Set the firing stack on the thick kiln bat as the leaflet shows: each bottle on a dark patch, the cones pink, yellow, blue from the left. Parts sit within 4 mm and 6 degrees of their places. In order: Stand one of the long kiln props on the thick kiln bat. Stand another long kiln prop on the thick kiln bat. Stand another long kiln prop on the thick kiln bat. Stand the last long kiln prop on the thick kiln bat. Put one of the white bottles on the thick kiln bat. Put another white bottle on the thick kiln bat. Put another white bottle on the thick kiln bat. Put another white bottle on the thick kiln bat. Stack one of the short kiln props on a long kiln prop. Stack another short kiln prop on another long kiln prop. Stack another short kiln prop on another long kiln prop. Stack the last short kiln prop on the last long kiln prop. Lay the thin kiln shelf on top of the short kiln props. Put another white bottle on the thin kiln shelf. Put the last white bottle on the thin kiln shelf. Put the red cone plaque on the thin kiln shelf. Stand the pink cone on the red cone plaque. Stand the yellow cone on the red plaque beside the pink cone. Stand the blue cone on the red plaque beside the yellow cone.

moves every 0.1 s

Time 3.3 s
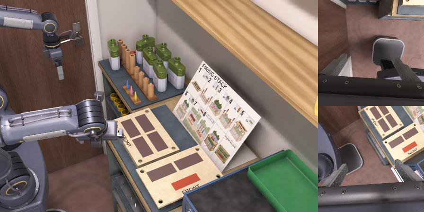C542 R464721451498588548600500504110e388674411 L400755584500600500540500408110e330672561

R505491478506484501500
R504493482505488500500
R502495487504492500500
R500497494502496500500
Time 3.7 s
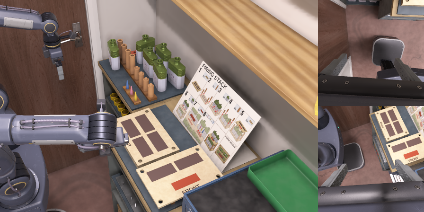C542 R466718444488584553598500522110e394672416 L400755584500600500540500408110e330672561

hold
hold
hold
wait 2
R498499500
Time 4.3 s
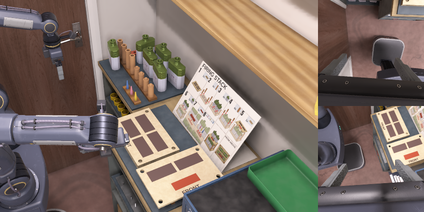C542 R466718443488584553597500523110e395672416 L400755584500600500540500408110e330672561

hold
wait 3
L499500500500499500500
L500502501499498500500
L500504501499497500500
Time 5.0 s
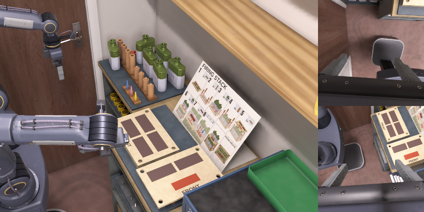C542 R466718443488584553597500523110e395672416 L400756585499600499542499409110e330672561

L500505502499496500500
L500506502498494501500
L500507503498493501500
L500508504498492501500
